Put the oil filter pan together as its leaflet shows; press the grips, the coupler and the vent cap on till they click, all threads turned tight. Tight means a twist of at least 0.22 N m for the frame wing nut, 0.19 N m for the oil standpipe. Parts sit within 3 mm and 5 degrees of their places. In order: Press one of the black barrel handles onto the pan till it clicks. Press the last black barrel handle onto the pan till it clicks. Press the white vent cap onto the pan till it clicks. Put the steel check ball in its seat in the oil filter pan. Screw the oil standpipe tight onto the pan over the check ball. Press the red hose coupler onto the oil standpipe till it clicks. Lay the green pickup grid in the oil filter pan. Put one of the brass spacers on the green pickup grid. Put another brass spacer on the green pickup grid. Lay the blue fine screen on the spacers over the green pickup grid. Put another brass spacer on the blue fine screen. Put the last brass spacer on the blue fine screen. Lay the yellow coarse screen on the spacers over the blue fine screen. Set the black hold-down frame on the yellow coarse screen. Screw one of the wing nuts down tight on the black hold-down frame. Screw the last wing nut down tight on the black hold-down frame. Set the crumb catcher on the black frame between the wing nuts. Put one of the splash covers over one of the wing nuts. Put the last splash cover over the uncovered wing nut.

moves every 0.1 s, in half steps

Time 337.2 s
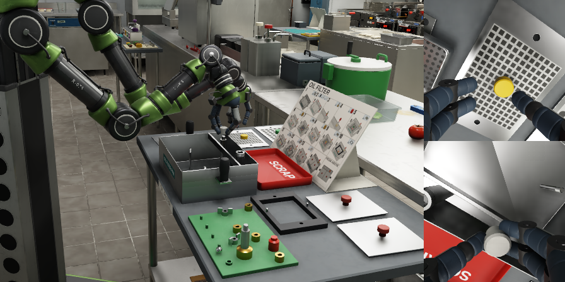C520 R512622631496600502416495554010t500486643i512513645m488513646e432608601 L530644720500600500574500567036t500527645i512474647m488474647e439622690

R503522615502492501500
R500526579
R498522540
hold
hold
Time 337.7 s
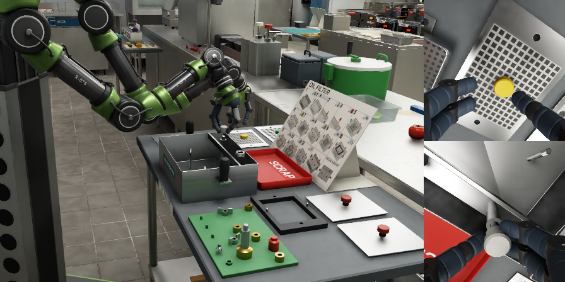C520 R512626644495600503414494552010t500486643i512513645m488513646e433604609 L530644720500600500574500567036t500527645i512474647m488474647e439622690

hold
hold
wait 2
R497498497t500517493i500484493m500483492
hold
hold
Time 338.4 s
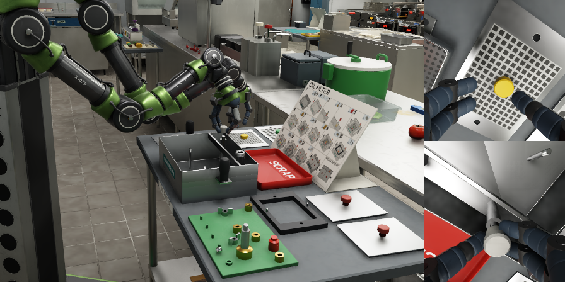C520 R512626644495600503414494551010t500485644i512513645m488512645e433604608 L530644720500600500574500567036t500527645i512474647m488474647e439622690

hold
hold
R497502497501500502500
R497506495502500506500
R497508495
R497510497
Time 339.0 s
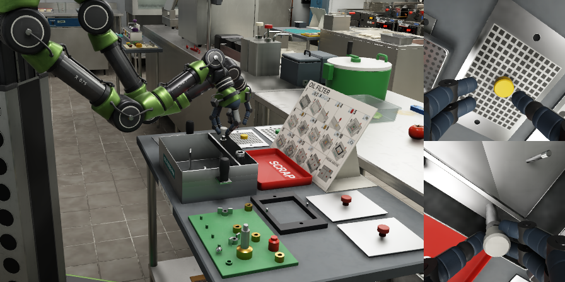C520 R512628644493600504415492551010t500485644i512513645m488512645e433604608 L530644720500600500574500567036t500527645i512474647m488474647e439622690

R498512499
R498512499
R498512499
hold
hold
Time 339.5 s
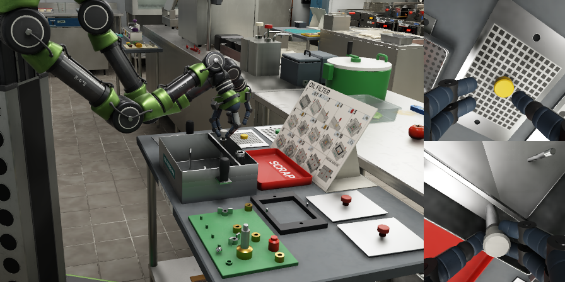C520 R512630644493600504415492551010t500485644i512513645m488512645e433604608 L530644720500600500574500567036t500527645i512474647m488474647e439622690

hold
hold
R497508497
R497512497
R495516497
R495518497
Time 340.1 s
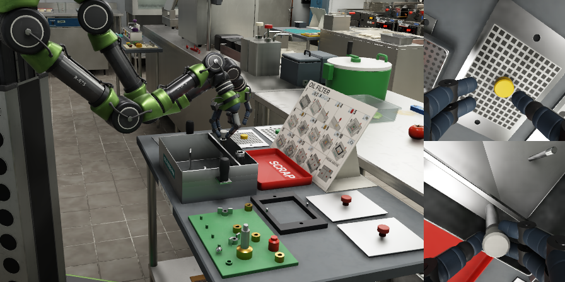C520 R512631644493600504415492551010t500485644i512513645m488512645e433604608 L530644720500600500574500567036t500527645i512474647m488474647e439622690

R497522497
R497524497
R497516495
R497518495
R497520495
